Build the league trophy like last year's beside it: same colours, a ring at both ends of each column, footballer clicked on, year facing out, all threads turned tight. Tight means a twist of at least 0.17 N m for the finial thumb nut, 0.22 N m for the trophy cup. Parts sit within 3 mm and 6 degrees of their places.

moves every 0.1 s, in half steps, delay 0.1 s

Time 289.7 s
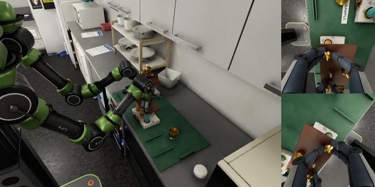C538 R511672433500600500454500411014t500483645i512514646m488514646e444652364 L497672460500600500593500537015t500517645i512485646m488484646e403652439

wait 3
R497494498
L495496497
hold
hold
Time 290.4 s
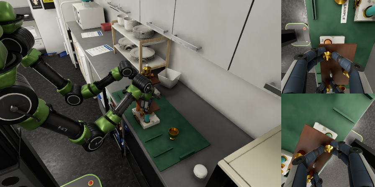C538 R511672433500600500454500411014t500483645i512514646m488514646e444652364 L497672460500600500593500537015t500517645i512485646m488484646e403652439

R495494497500500500500
hold
Lm500505499
Rt500508497i500494498m500494498 Lt500494498i500505498m500504499
R497494498500498500500t500503499i500498499m500498499 L497496498500498500500t500498500i500502500m500501500
R497494498500488500500t500499500i500501500m500501500 L497496498500490500500t500501500i500499500m500499500
R497494498500450500500t500498500i500502500m500502500 L496496499500452500500t500501500i500498500m500498500
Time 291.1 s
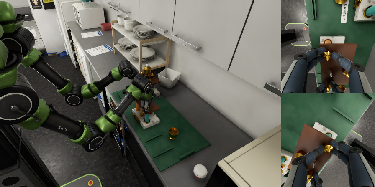C538 R511672433500600500455500411015t500482645i512515646m488514646e444652364 L497672460500600500593500538016t500518645i512485647m488484646e403652439

R495496497500408500500i500502500m500502500 L496498499500408500500
R497498498499376502500 L496498499500376500500m500500499
R497500498499362502500 L497500500502362501500
R498498499502358501500 L497500500502358501500m500501500
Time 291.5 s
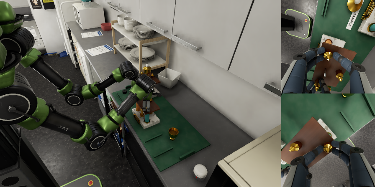C538 R510672432500600499514499401020t500480645i512517646m488516647e450649365 L496672460500600499555501584020t500520645i512483646m488483645e408650437

R497498500502364501500 L497498500503364500500t500498499
R497496500503402502500 L497496500503402500500
R497496500502446501500 L497494500503446500500
hold
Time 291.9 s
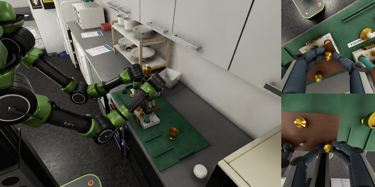C538 R511672432500600500569500428020t500480645i512517646m488517647e457643369 L496672460500600500496500600019t500519645i512483646m488483646e415645436

Ri500501500m500501500
Rt500501500 L497498498
Lm500501499
hold
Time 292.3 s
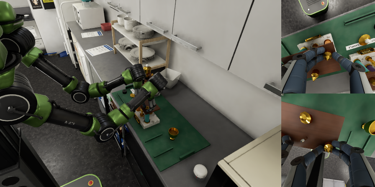C538 R510672432500600500571500429020t500481645i512518646m488517647e457643370 L496672460500600500493500600019t500519645i512483646m488483646e416645436

hold
R498500499 L498500499
Lm500501500
hold
R497500500
Lm500502500
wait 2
R498498499500502500500t500504500i500495500m500495500 L497500500500502500500t500502501i500504500m500498501
